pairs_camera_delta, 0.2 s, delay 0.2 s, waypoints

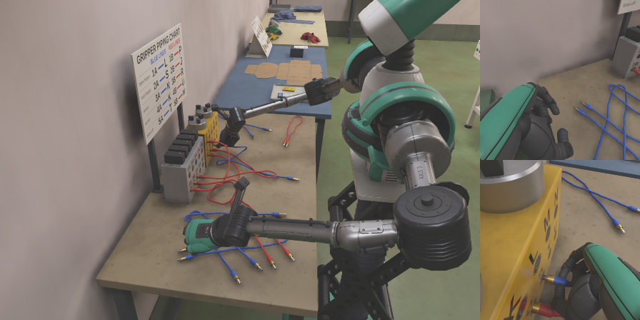R -94 -54 1571, -51 78 38, 26 -28 92, 1, tips 16 35 106, 19 57 107, 7 45 63, -10 42 56, -22 41 51. L -79 198 893, 10 48 87, 98 11 -17, 13, tips 18 -27 106, 17 -67 108, 6 -43 74, -10 -40 66, -22 -39 59. Base. Camera 818, 0 -85 -53

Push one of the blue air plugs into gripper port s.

R: position x=-4 y=-2 z=+0 rotation rx=-0.1 ry=-0.2 rz=+0.0 grip=-1 thumb thumb_x=+4 thumb_y=+20 thumb_z=-13 index index_x=+5 index_y=-19 index_z=-14 middle middle_x=+0 middle_y=-1 middle_z=+1 ring ring_x=+0 ring_y=+0 ring_z=+0 little little_x=+0 little_y=+0 little_z=+0 | L: position x=-1 y=+0 z=+1 rotation rx=+0.0 ry=+0.0 rz=+0.0 grip=+1 thumb thumb_x=+0 thumb_y=+0 thumb_z=+0 index index_x=+0 index_y=+0 index_z=+0 middle middle_x=+0 middle_y=+0 middle_z=-1 ring ring_x=+0 ring_y=+0 ring_z=+0 little little_x=+0 little_y=+0 little_z=+0 | base forward=+0 left=+1 turn_left=+0.0
